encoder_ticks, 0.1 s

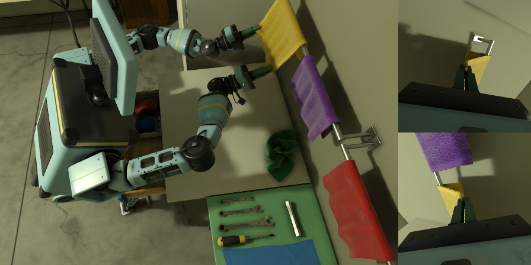R joints 141 14 -107 78 -11 -79 16, 769 -90 421, 89 -19 42, 41 -10 -91, 5. L joints 124 24 -81 73 -36 -39 21, 814 112 422, 89 -19 42, -41 9 91, 4. Torso joints 251. Base. Camera 306 -620 1212, 14 42 -90, 94 -34 -1
3650,2204,827,2940,1918,1147,2234,5,3460,2323,1127,2882,1641,1603,2285,4,251,0,0,2048

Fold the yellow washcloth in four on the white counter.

3668,2230,858,3017,1987,1120,2180,4,3494,2369,1104,2978,1797,1571,2178,6,251,0,0,2048
